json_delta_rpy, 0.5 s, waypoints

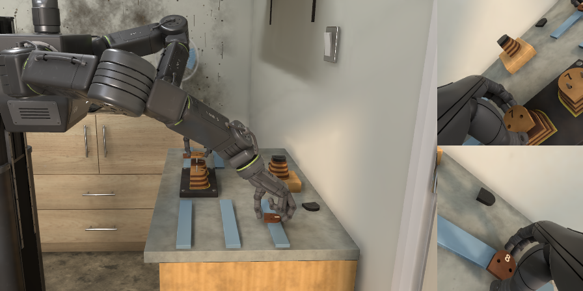R 606 -246 18, 0 0 -100, 99 -16 0, 45, tips 13 10 105, 20 68 106, 6 66 105, -8 34 55, -18 33 50. L 436 46 78, 0 -1 -100, -100 -1 0, 35, tips 13 -14 104, 20 -61 105, 5 -61 105, -8 -35 48, -18 -35 43. Base. Camera 439 -1103 423, 5 96 -27, 100 -4 2

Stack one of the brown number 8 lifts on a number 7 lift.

{"right": {"position": {"x": -0.2, "y": -0.3, "z": -2.1}, "rotation": {"roll": 0.0, "pitch": 0.0, "yaw": 0.2}, "grip": 0.40, "thumb": {"thumb_x": -0.6, "thumb_y": 4.2, "thumb_z": 0.0}, "index": {"index_x": 0.0, "index_y": -10.4, "index_z": 0.0}, "middle": {"middle_x": 0.0, "middle_y": -5.1, "middle_z": 0.1}, "ring": {"ring_x": 0.0, "ring_y": -0.1, "ring_z": -0.3}, "little": {"little_x": 0.2, "little_y": 0.0, "little_z": 0.1}}, "left": {"position": {"x": 0.1, "y": 0.1, "z": -16.7}, "rotation": {"roll": 0.5, "pitch": 0.3, "yaw": 0.0}, "grip": 0.25, "thumb": {"thumb_x": 1.0, "thumb_y": -12.3, "thumb_z": -1.9}, "index": {"index_x": -0.4, "index_y": 6.1, "index_z": -1.1}, "middle": {"middle_x": 0.0, "middle_y": 6.2, "middle_z": -1.7}, "ring": {"ring_x": -0.1, "ring_y": 0.4, "ring_z": 0.5}, "little": {"little_x": 0.6, "little_y": 1.3, "little_z": 1.2}}, "base": {"forward": 0.3, "left": 0.2, "turn_left": 0.0}}
